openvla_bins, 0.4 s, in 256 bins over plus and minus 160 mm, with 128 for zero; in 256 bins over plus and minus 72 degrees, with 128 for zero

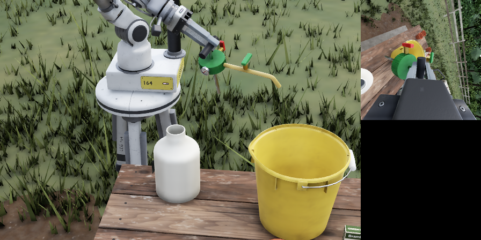R 92 -214 1552, 81 58 7, 33 -35 -88, 21. Camera 1888, -3 -84 -54

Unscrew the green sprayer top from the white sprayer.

161 119 111 144 151 136 0
